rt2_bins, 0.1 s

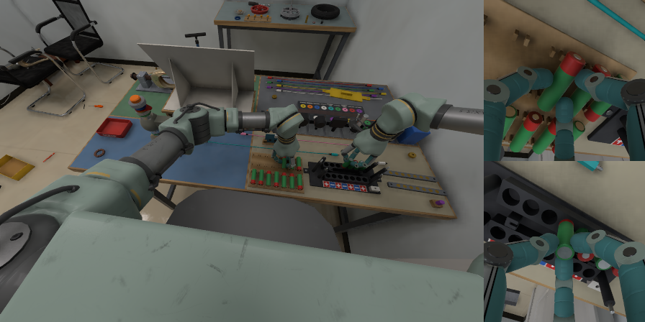R 473 -361 84, -1 0 -100, 1 -100 0, 12, tips 0 -14 146, 13 7 145, -12 6 146. L 470 -125 24, 0 -20 -98, 87 -48 10, 25, tips 0 20 147, 18 -10 147, -18 -10 147. Base. Camera 94 7 615, 51 8 -86, 14 -99 0

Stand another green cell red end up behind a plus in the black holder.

0 128 128 126 128 128 128 255 128 129 128 128 128 127 127 127 129 128 127 127 128 128 128 242 128 127 128 131 126 128 129 129 128 128 128 128
